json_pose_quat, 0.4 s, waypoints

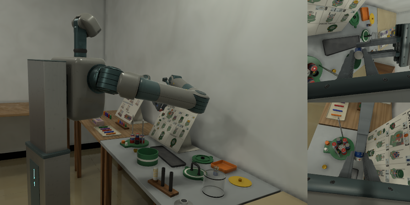R 645 -10 1039, 16 60 -78, 97 -26 0, 25. L 652 18 1053, -20 -76 -62, -14 -60 79, 25. Base. Camera -546 -1138 1348, 70 70 -16, 71 -70 4
{"right": {"position": [0.645, -0.010, 1.039], "rotation": [0.201, -0.749, -0.575, -0.260], "gripper": 0.025}, "left": {"position": [0.652, 0.018, 1.053], "rotation": [0.432, 0.893, -0.106, -0.063], "gripper": 0.025}, "base": [0.000, 0.000, 0.000]}

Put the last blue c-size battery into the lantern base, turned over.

{"right": {"position": [0.644, -0.010, 1.039], "gripper": 0.037}, "left": {"gripper": 0.000}}
